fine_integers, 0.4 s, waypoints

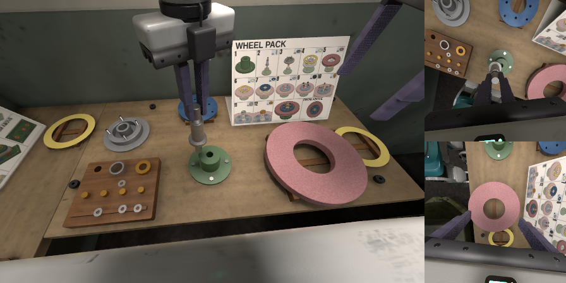R 370 -320 302, 0 0 -100, 99 -15 0, 128. L 391 5 254, -1 2 -100, 50 -87 -2, 19. Base. Head -5 54. Camera 143 -7 479, 58 -6 -81, -9 -100 0
37038,-32007,30190,23848,20436,-26,12800,39089,500,25373,-30172,-8010,140,1941,0,0,0,-946,9433

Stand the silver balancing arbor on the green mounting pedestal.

36991,-31985,30210,23851,20440,-3,12800,39070,-2463,24112,-30230,-8030,94,0,-1,2,0,-961,9434
